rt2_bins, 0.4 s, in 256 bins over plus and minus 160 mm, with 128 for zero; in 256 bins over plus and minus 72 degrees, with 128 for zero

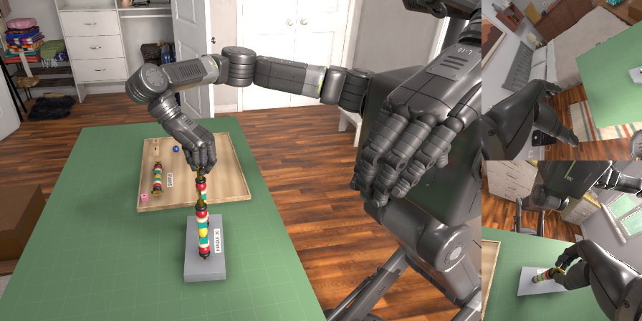R 456 -239 213, -1 0 -100, -70 72 0, 10, tips 16 34 125, 24 60 126, 6 58 126, -10 40 66, -22 39 60. L 363 218 439, 0 0 -100, -100 0 0, 96, tips 15 12 123, 21 -106 124, 4 -106 125, -13 -107 122, -28 -104 102. Base. Camera 665 437 643, -37 -78 -51, -91 43 0

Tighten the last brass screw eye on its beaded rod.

0 128 129 127 128 127 98 255 127 129 128 128 122 128 128 126 128 128 128 128 128 128 128 128 128 128 128 128 128 0 128 128 128 128 128 128 128 128 128 128 128 128 128 128 128 128 128 128
